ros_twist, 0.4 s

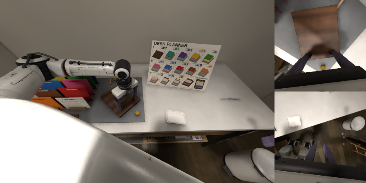R 350 -320 1031, 0 0 -100, 0 -100 0, 30. L 390 207 845, 0 0 -100, 94 -35 0, 104. Base. Head 24 52. Camera 139 31 1342, 57 25 -78, 41 -91 0

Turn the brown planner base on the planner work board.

right_twist: {linear: {x: 0.000, y: 0.000, z: 0.000}, angular: {x: 0.00, y: 0.00, z: 0.00}}
right_gripper: {position: 0.030}
left_twist: {linear: {x: 0.001, y: 0.000, z: 0.002}, angular: {x: 0.00, y: 0.00, z: -0.02}}
left_gripper: {position: 0.076}
cmd_vel: {linear: {x: 0.000, y: 0.000}, angular: {z: 0.000}}
head: {pan: 0.00, tilt: 0.00}
